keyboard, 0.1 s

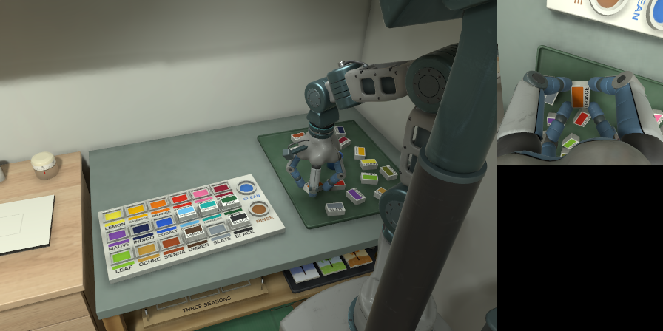R 169 710 831, 0 100 0, 19 0 98, 43, tips 0 -31 156, 31 0 157, 0 31 157, -30 0 157. Base. Camera 774, 0 62 79, 100 0 0

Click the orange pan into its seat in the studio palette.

> a19 r2 s1 q8 x15
